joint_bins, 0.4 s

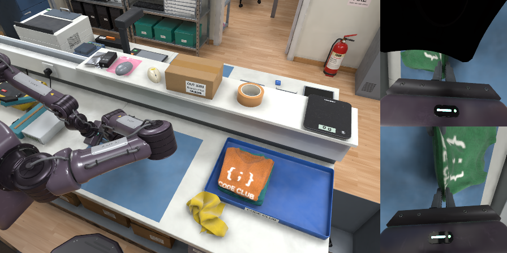R joints 97 48 -119 119 -57 -28 64, 467 -180 59, 39 1 -92, 92 1 39, 8. L joints 95 16 -116 106 -45 -24 81, 464 -56 62, 37 -30 -88, -92 -1 -38, 7. Torso joints 784. Base. Camera -108 -712 975, 64 28 -72, 40 -92 -1

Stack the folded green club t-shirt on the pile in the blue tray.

149 134 135 137 118 130 133 10 146 131 139 136 115 124 134 11 128 128 128 128
